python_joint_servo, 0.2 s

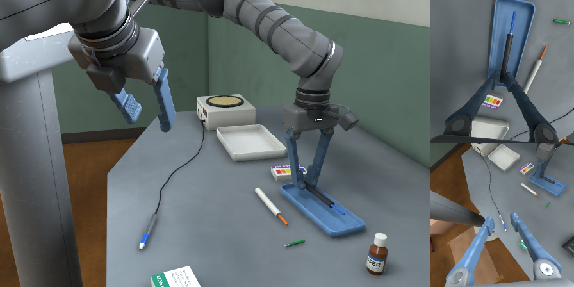R joints 29 69 -19 123 -100 99 113, 395 -238 242, 0 64 -77, 99 -12 -10, 40. L joints 84 2 -109 52 122 -85 18, 631 2 39, 0 0 -100, -83 -55 0, 10. Camera 607 -787 427, -19 91 -37, 98 20 0
right.servo_j([0.505, 1.200, -0.329, 2.153, -1.753, 1.725, 1.964])
right.gripper.move(0.040)
left.servo_j([1.472, 0.034, -1.899, 0.911, 2.132, -1.486, 0.318])
left.gripper.move(0.010)

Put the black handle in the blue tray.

left.servo_j([1.454, 0.031, -1.922, 0.906, 2.110, -1.435, 0.300])
left.gripper.move(0.008)
